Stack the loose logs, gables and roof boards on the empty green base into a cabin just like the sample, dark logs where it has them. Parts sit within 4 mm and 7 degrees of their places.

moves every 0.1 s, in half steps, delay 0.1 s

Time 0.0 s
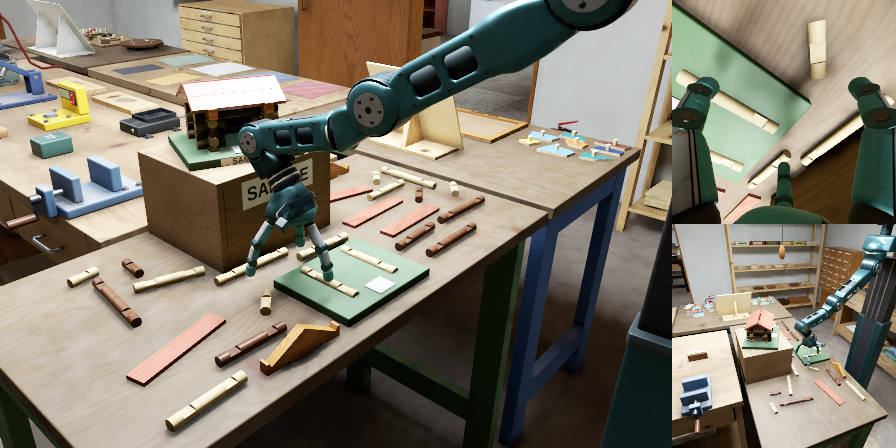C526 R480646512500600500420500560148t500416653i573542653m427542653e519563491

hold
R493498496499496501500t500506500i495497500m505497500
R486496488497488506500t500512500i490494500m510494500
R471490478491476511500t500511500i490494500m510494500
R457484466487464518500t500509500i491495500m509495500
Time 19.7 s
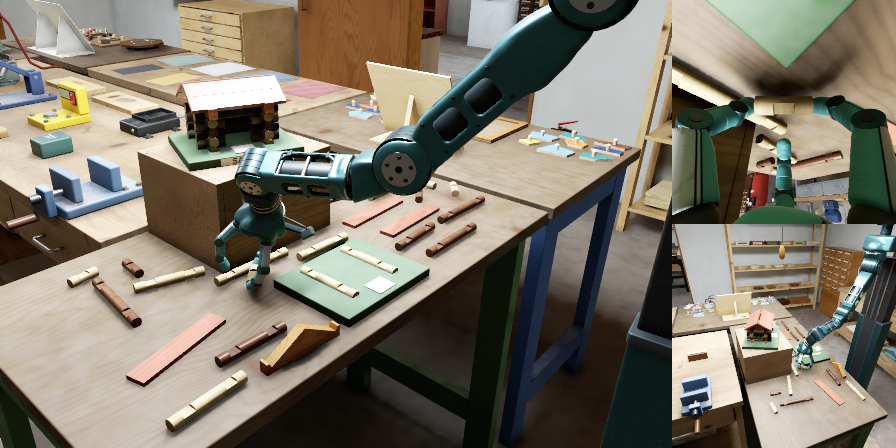C526 R457650513466594501452483414063t500458652i536521652m470517651e528580474

R576462516500524497500
R604470520500534497500
R624480523500540497500
R632492526499542499500
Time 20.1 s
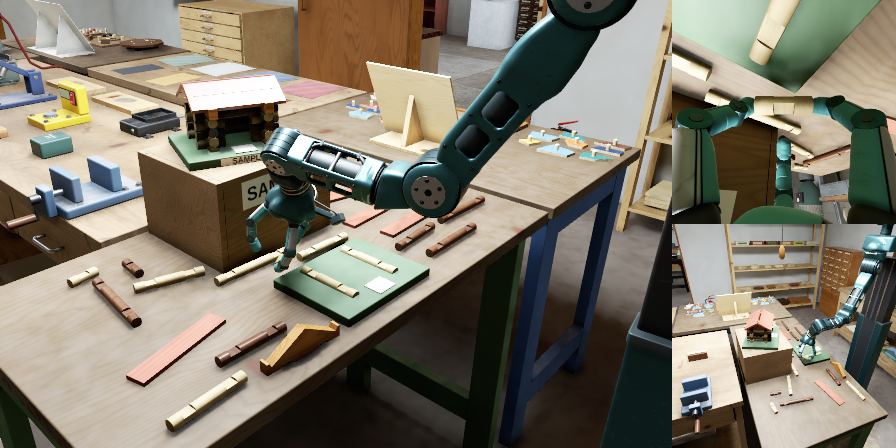C526 R475643517468594507435484426063t500458652i536521652m470517651e539588472

R634500528499544499500
R632504529499544499500
R628506528501542499500
R611508522503536500500
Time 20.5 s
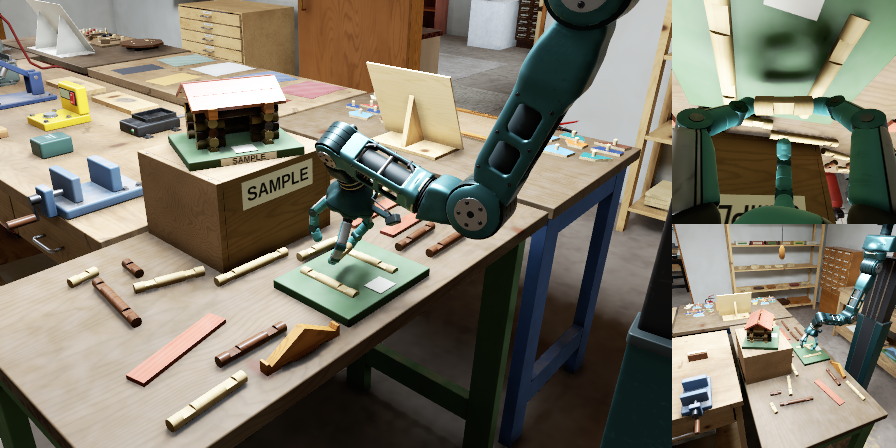C526 R503642523471594516415483450063t500458652i536521652m470517651e557596469

R589510518501528501500
R562514513500520500500
R535514508501512499500
R515510505501506499500
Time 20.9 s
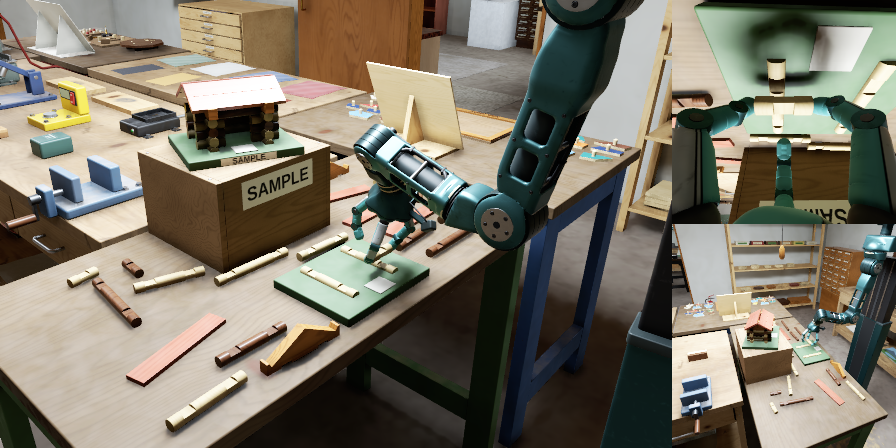C526 R521644526474594522407482467063t500458652i536521652m470517651e567599465

R504504502
hold
hold
R503508500
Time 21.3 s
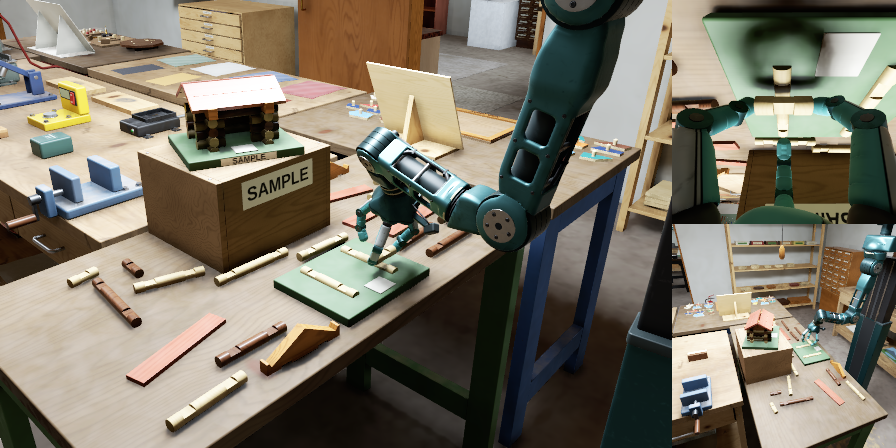C526 R522645527475594523407483468063t500458652i536521652m470517651e568599464

R503518500
R503518500
R500512500
R500506500
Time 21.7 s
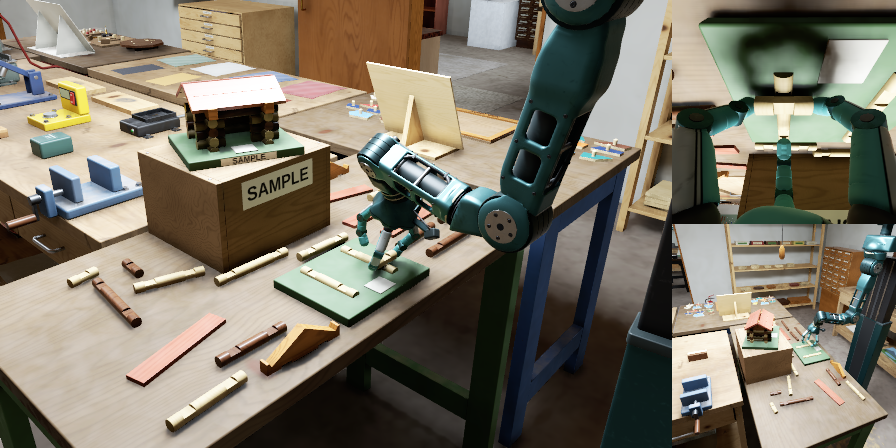C526 R522648527475594523407483468063t500458652i536521652m470517651e569599464

R500504500
R499502499
hold
R499500499
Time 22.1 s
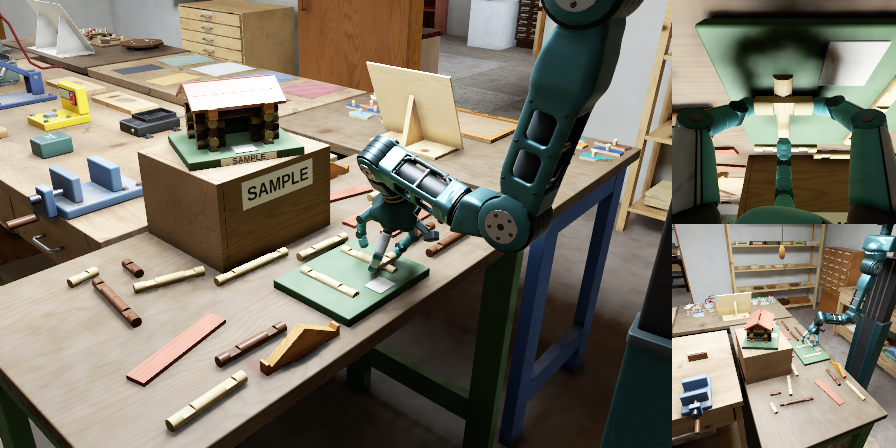C526 R522649527475594523407483468063t500458652i536521652m470517651e569599464

R501500499
R503502500
R504502502
R503500503
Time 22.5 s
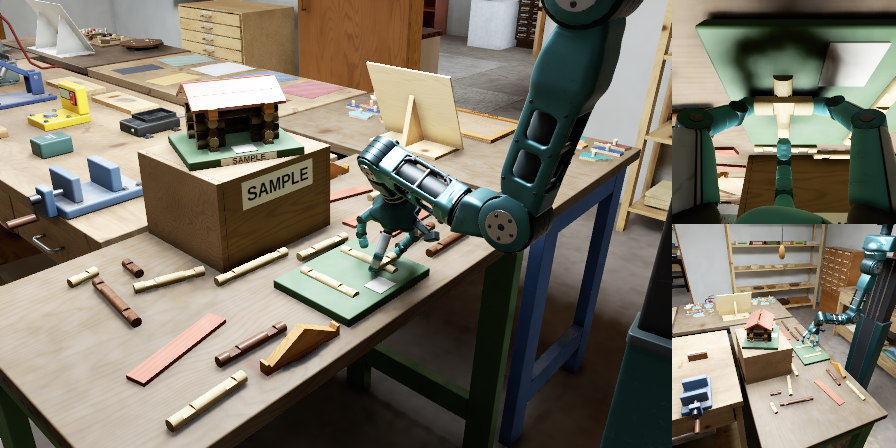C526 R522649527475594523407483468063t500458652i536521652m470517651e569599464

R500500503
R499504501
R499506499
hold
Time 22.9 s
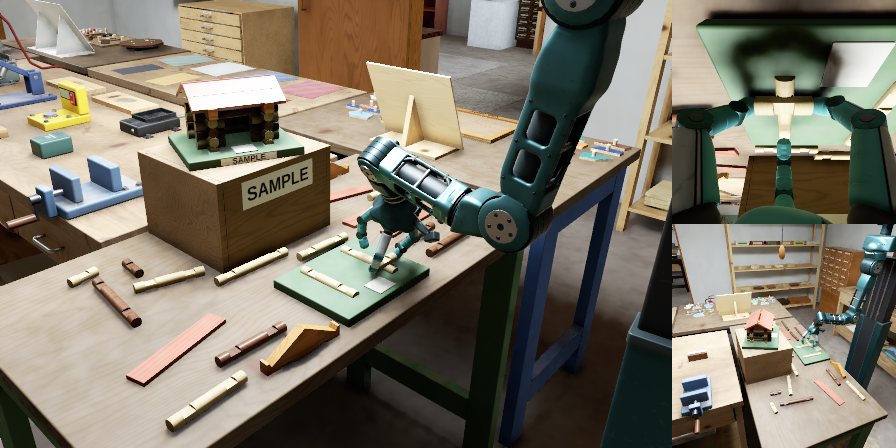C526 R522650527475594523407483468063t500458652i536521652m470517651e569599464

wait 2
Rt500502500i497499500
Rt500500501i499500500
Rt500499500i501500500m499501500
Rt500499500i501501500m498501500
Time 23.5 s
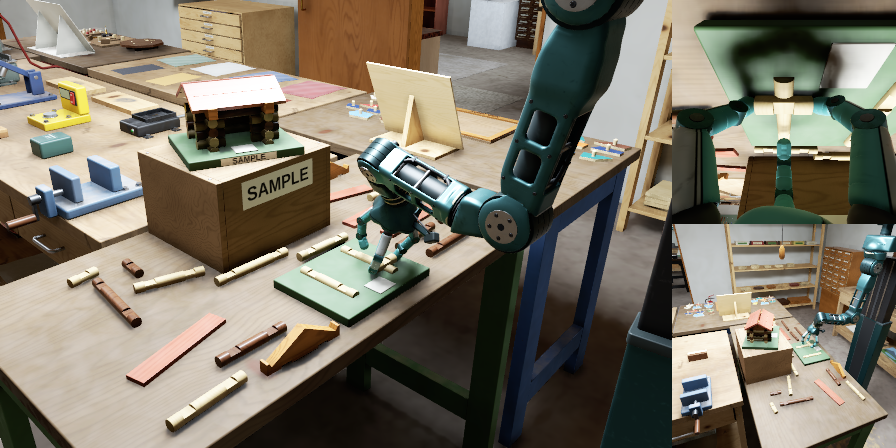C526 R522650527475594523407483468064t500457653i537521652m470517651e569599464

Rt500498499i502501500m497502500
Rt500497500i503501500m497502500
Rt500494500i506503500m490506501
Rt500496500i504502500
Rt500498500
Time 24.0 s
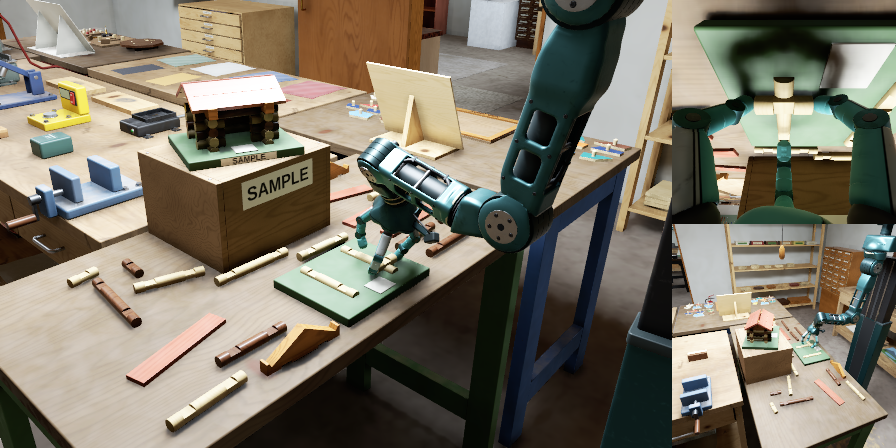C526 R522650527475594523407483468072t500453652i540523652m465520652e569599464

Ri502501500m497502500
R499498499t500497500i504502500m496503500
R499492499
R500486500
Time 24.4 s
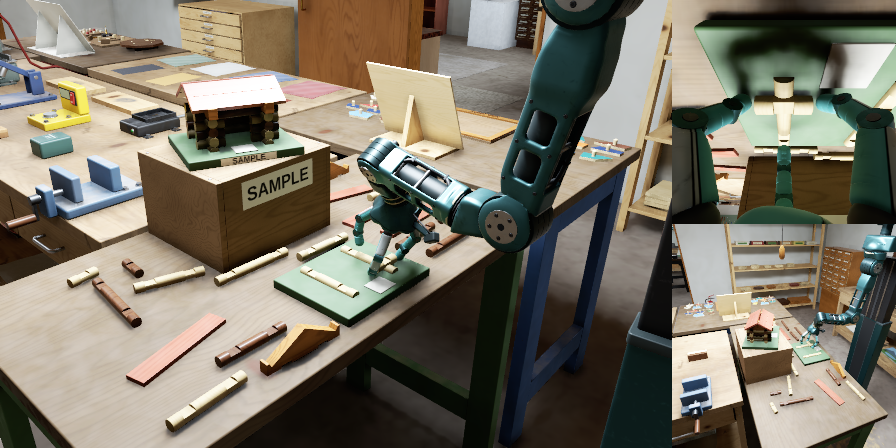C526 R522650527475594523407483468082t500450652i543525652m458524652e569599464

R500478500
R490468504500494500500
R473456509501484499500
R446456518503468497500t500506500i495497500m505497500
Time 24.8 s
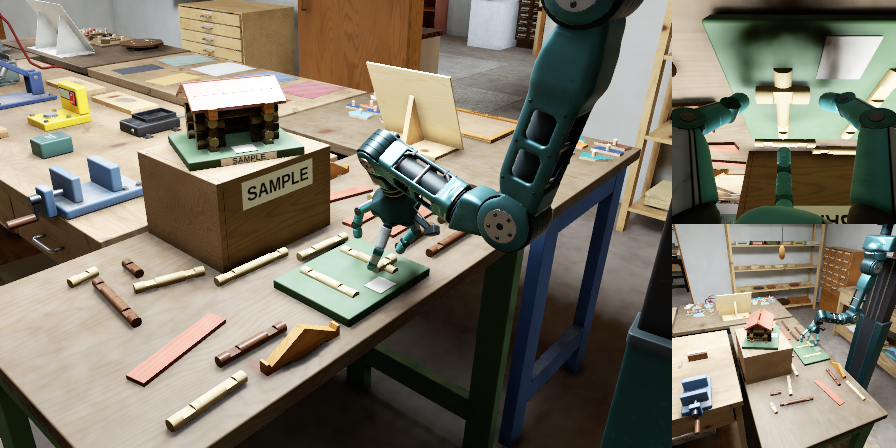C526 R521644527474594522408483465087t500448652i545526652m455526652e567599465

R416468527502450496500t500511500i490494500m510494500
R394482537503438497500t500512500i489494500m510494500
R384492538506434500500t500512500i490494500m510494500
R383504539507432502500t500512500i490494500m510494500
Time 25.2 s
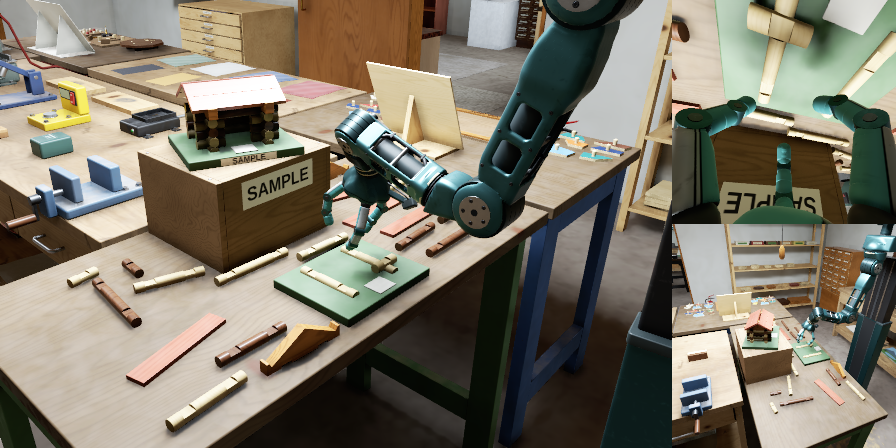C526 R505638532470594515423486437069t500458652i537521652m463521653e558596472

R384516538508432503500t500512500i490494500m511494500
R403526531510442505500t500510500i490494500m510494500
R430536522507460504500t500505500i496498500m505497500
R459538512504476504500t500503500i496498500m504498500
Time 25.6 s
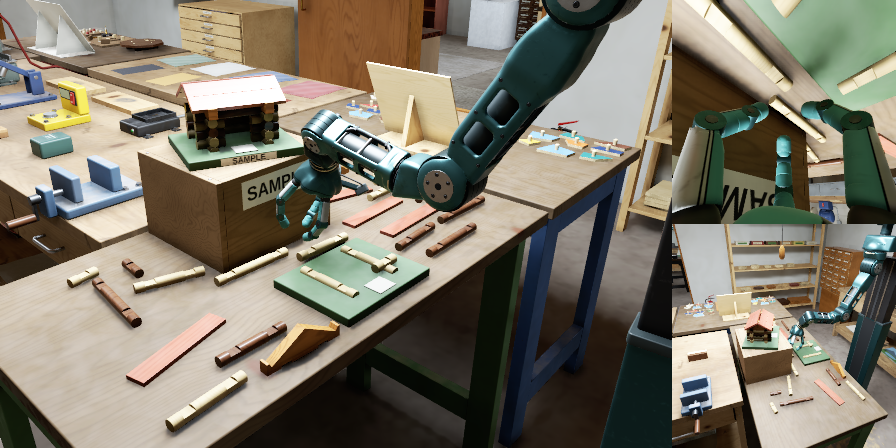C526 R481641540465594504462490408041t500473652i525515652m475515653e546589481

R482532504t500503499i497498499m504498498
R496524501503496503500t500501500i499499500m501499500
Rt500502499i498499499m503498499
Rt500499501i500500501m499500501
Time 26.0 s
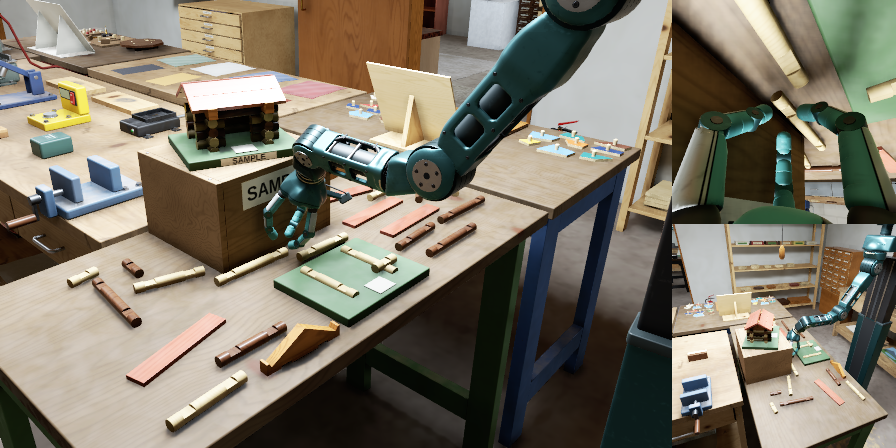C526 R475648542463593502473491404032t500476652i522513652m479512652e543587483

hold
hold
R500510500499502501500
R500518500
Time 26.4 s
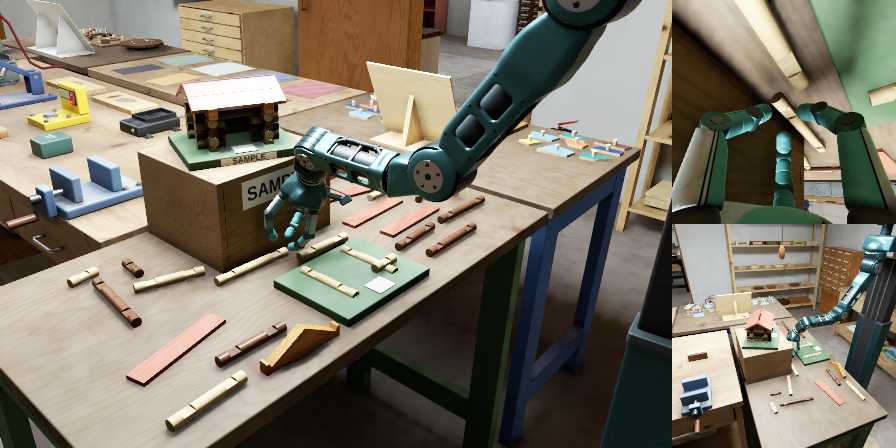C526 R475648542463593502473491404033t500475653i522513653m479512653e543587483

R500526500
R500532500
R500526500
R500516500
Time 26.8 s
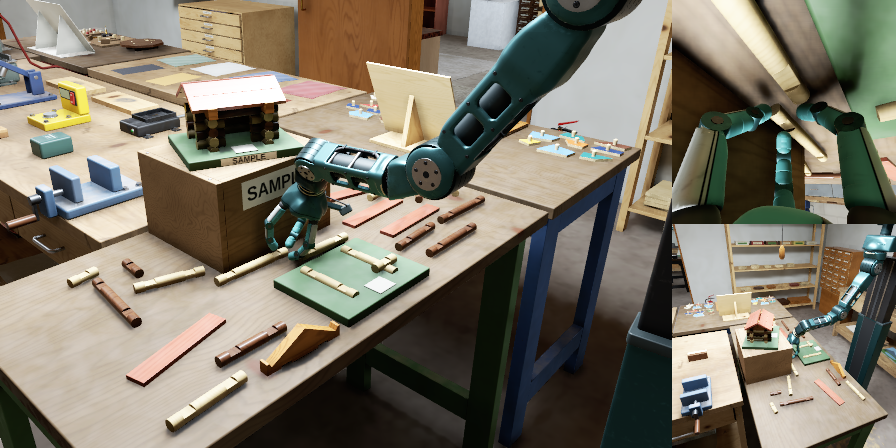C526 R475654542462593502473490404033t500475653i522513653m479512653e542586483

hold
hold
Rt500504500i497498500m503498500
Rt500506500i495497500m505497500
Rt500506500
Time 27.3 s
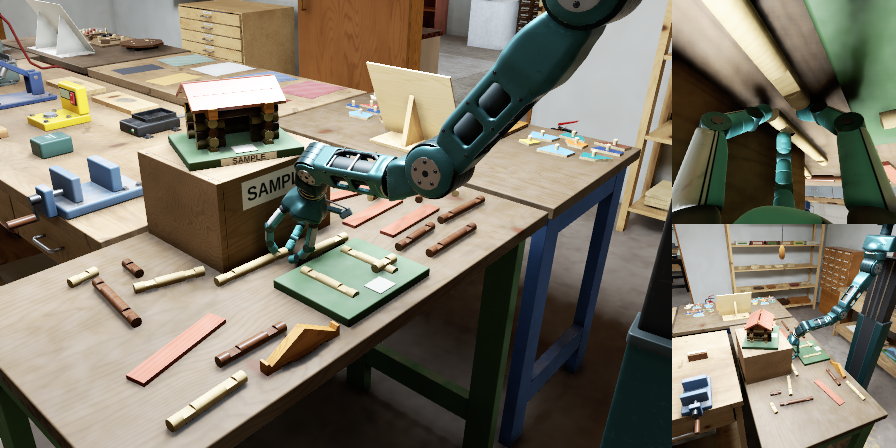C526 R475656542462593502472491404032t500476653i521512653m479512653e542586484

Rt500503500m502499500
Rt500502498i497498498m503498498
hold
R497500497t500504499i497498499m504498499
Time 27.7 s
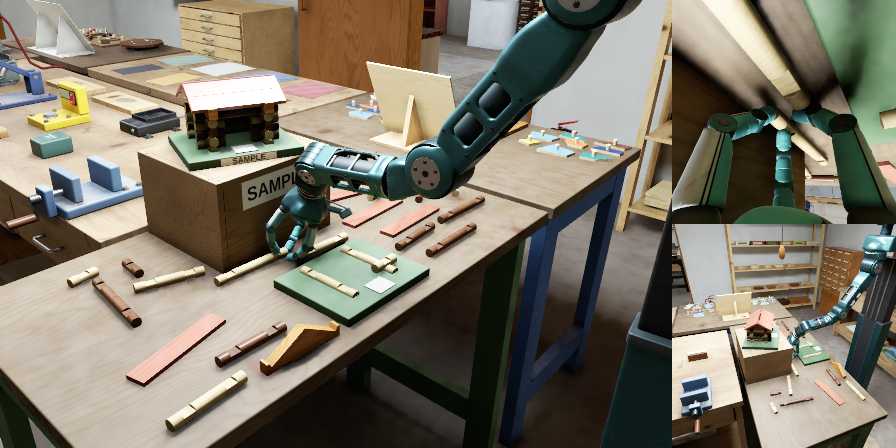C526 R475655542462593502472491404023t500481653i517510652m482510653e542586484

R495500494
R493500493
R492500488
R489502486t500502499
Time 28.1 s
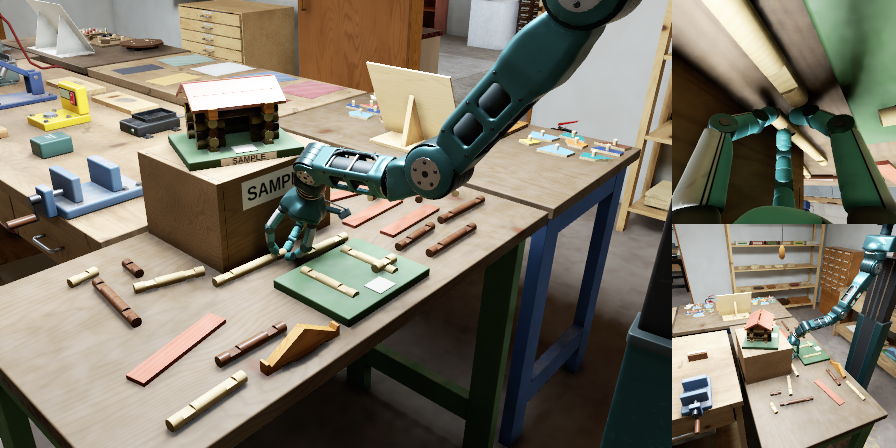C526 R474655541462593502472491404019t500482653i514508651m483510653e542586483

R486502483
R485502481
R484502480
R482502478
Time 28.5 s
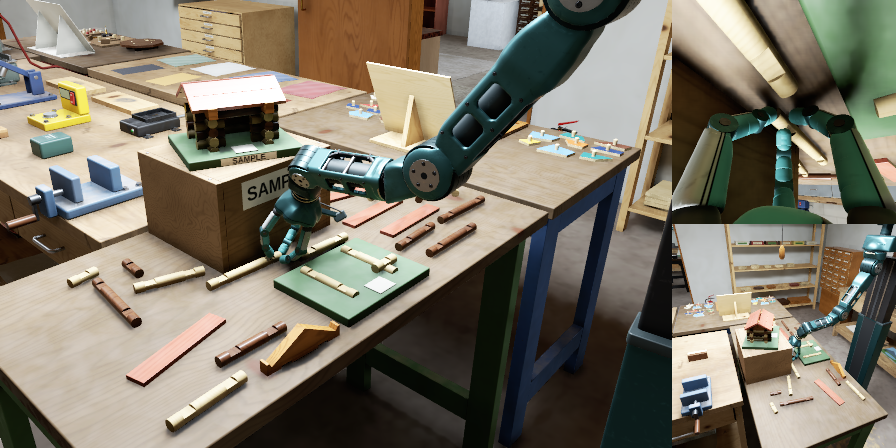C526 R471655537462593502472491404019t500482653i514508651m484509653e541586482

R481502477
R479502475
R480502473
R480502473
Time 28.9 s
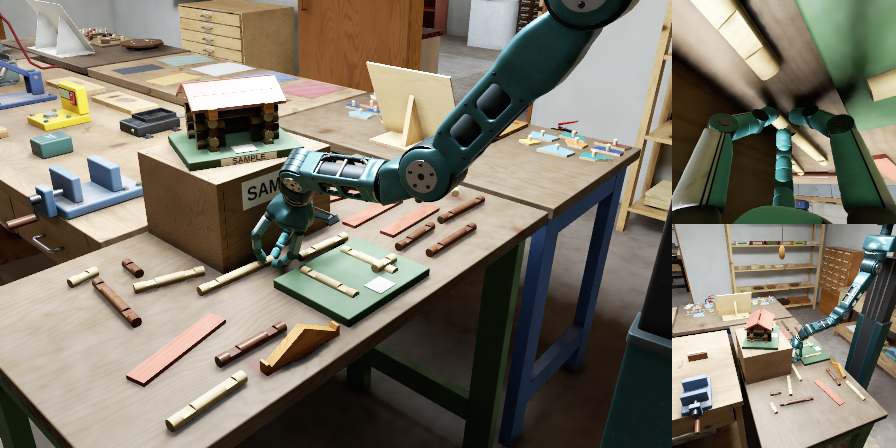C526 R467655532462593502472491404019t500482653i513508651m484509652e539586480

R480502473
R479502475
R479502475
R479502475
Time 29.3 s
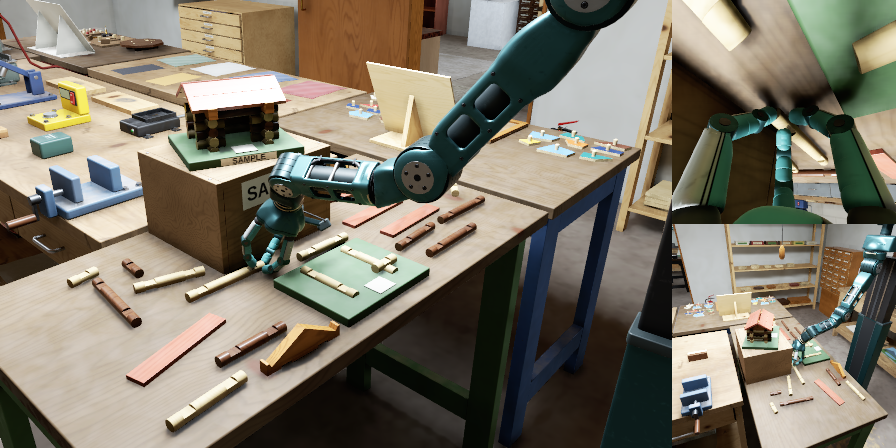C526 R463655527462593502472491404019t500482653i513508651m484509652e536585478

R481500474
R482500475
R482502478
R484502483
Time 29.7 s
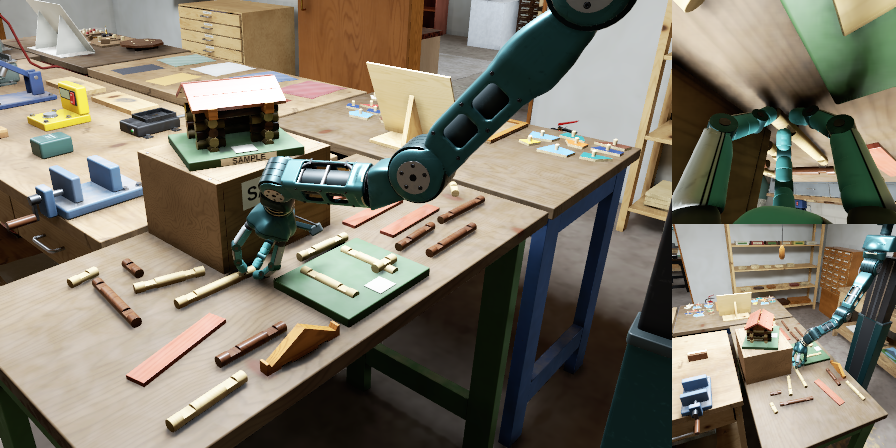C526 R459655521462593502472491404019t500482653i513508651m484509653e534584476

R488500484
R488500484
R489500488
R492500491
